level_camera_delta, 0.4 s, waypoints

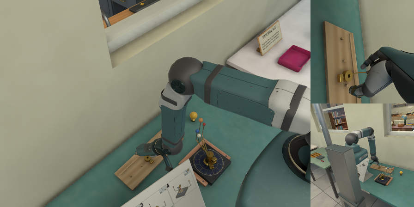R -68 996 599, 5 91 41, -99 1 11, 34, tips 15 13 124, 15 80 125, 6 44 74. Base. Camera 1062, -3 74 67, 100 3 0

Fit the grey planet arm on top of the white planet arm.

R498504501505495500498t500503500i500498500m500500499 B500500500
